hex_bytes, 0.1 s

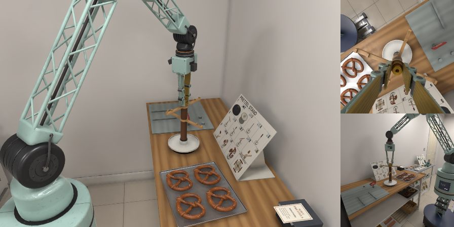R 64 568 1220, 0 100 0, 52 0 85, 31. Base. Camera 862, -1 47 88, 100 2 0

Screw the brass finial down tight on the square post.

7FE7FB8007FF7FF9F4E0E800800800
